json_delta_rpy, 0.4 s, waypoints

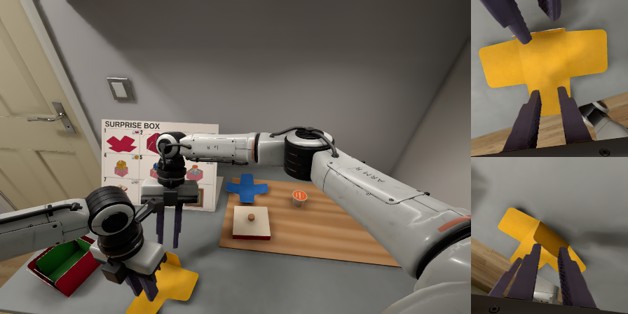R 493 -38 80, -29 29 -91, -28 -94 -21, 26. L 421 36 47, -4 4 -100, -72 -70 0, 26. Base. Camera 147 -45 550, 72 -41 -56, -50 -87 0

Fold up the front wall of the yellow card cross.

{"right": {"position": {"x": -3.4, "y": 4.6, "z": 4.0}, "rotation": {"roll": -8.0, "pitch": -15.2, "yaw": 35.4}}, "left": {"position": {"x": -38.0, "y": 40.0, "z": 0.9}, "rotation": {"roll": -12.3, "pitch": -12.1, "yaw": 1.4}}, "base": {"forward": -0.2, "left": 0.0, "turn_left": 0.0}}
